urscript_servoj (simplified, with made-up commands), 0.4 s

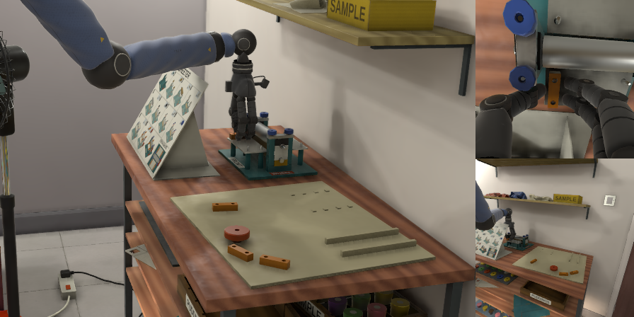R joints 35 9 -2 59 54 -99 72, 898 -434 848, -2 -2 -100, -63 -78 3, 27, tips 0 -25 177, 15 24 178, -15 24 178. Torso joints 931. Base. Camera -1007 -1558 1464, 82 49 -30, 52 -85 4
servoj([0.6156, 0.1581, -0.0373, 1.0346, 0.9371, -1.7264, 1.2531])
rq_move(211)
set_thumb([0.000, -0.025, 0.177])
set_index([0.015, 0.024, 0.178])
set_middle([-0.015, 0.024, 0.178])
set_torso([0.931])
set_base([0.000, 0.000, 0.0000])

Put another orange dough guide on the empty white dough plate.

servoj([0.6089, 0.2003, -0.1020, 1.0981, 0.9558, -1.8133, 1.2722])
rq_move(207)
set_thumb([0.000, -0.026, 0.177])
set_base([0.000, 0.000, 0.0002])
